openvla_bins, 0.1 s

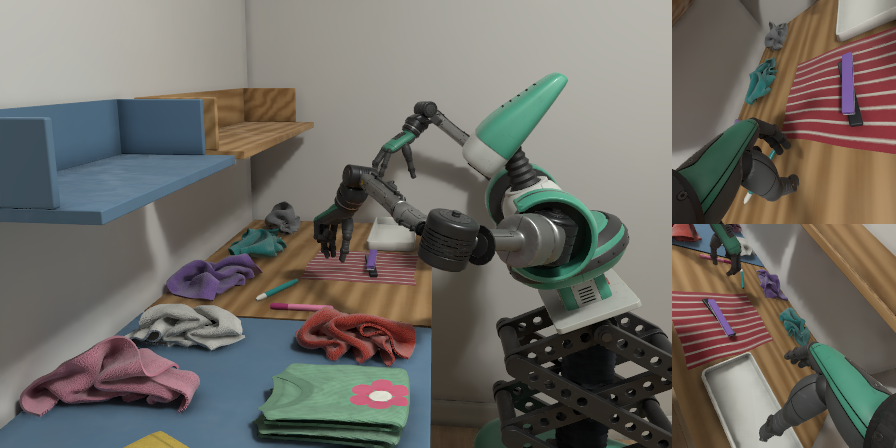R 181 -144 1916, 1 97 22, -93 9 -35, 96, tips 15 -12 123, 21 106 124, 4 106 125, -13 107 122, -28 104 102. L 0 73 1528, -5 99 14, 53 15 -83, 38, tips 15 -20 124, 24 -73 125, 6 -73 125, -10 -40 66, -21 -39 60. Base. Camera 511, 0 -97 -23

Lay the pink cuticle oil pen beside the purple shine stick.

128 128 128 128 128 128 255 128 128 128 128 128 128 128 128 128 128 128 128 128 128 128 123 130 117 128 140 131 104 128 128 128 128 128 128 128 128 128 128 128 128 128 128 128 128 128 128
